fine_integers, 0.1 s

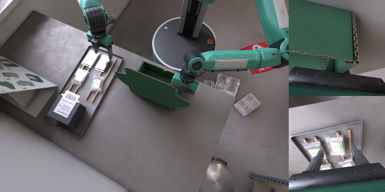R 638 -293 852, 24 -2 -97, 5 100 -1, 73. L 711 137 808, 60 -1 -80, 3 100 0, 9. Base. Camera 967 138 1588, -26 -19 -95, -41 91 -7
63838,-29267,85177,650,29005,-164,7339,71091,13689,80820,327,25021,-80,887,0,0,0

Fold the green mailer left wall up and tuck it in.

64263,-30243,84800,597,29231,-143,7339,71006,13726,80661,357,25025,-100,2987,4,-12,-1
